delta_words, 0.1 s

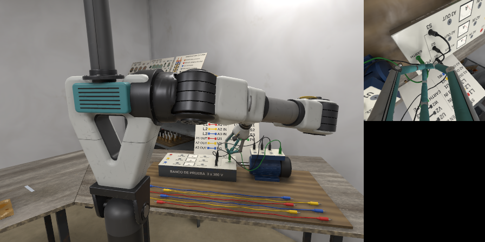R 254 421 1118, -21 84 50, -34 -54 77, 0, tips 0 -2 199, 3 4 200, -5 3 200. Base. Camera 1461, -1 21 98, 100 3 0

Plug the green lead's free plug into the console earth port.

R down 15 near 5 tipaway 0 open 81t500540477i452470464m550471464 B500500500
